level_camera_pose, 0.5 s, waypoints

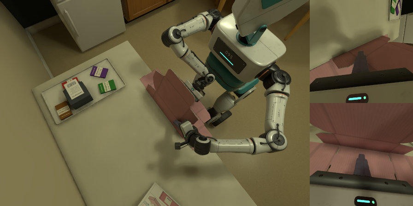R 128 1009 392, -70 51 -50, -58 1 82, 0. L 128 954 280, -30 74 60, -40 -67 63, 0. Base. Camera 1808, 1 92 38, 100 -1 0
R532752348430551450442501582000 L532738320470574560460433563000 B500500500

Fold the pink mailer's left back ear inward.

R532756349432555452442500582000 L533747302468572561441434546000
